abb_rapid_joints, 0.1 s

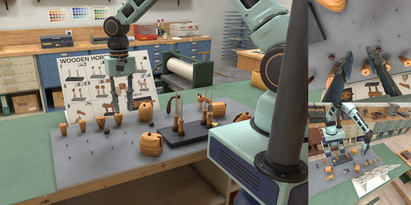R joints -12 39 24 94 -19 52 43, 491 256 131, -1 -1 -100, 0 100 -1, 35. Torso joints 430. Base. Camera -340 495 479, 85 -37 -37, -41 -91 -2
MoveAbsJ [-12.2,39.0,23.5,93.9,-18.9,51.9,42.9], vmax, fine, tool0;
g_MoveTo 35.5;
Set_torso [430.4];
Set_base [0.0,0.0,0.0];

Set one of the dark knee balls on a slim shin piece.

MoveAbsJ [-16.3,46.2,22.2,85.3,-20.1,52.5,44.4], vmax, fine, tool0;
Set_base [0.1,0.0,0.0];
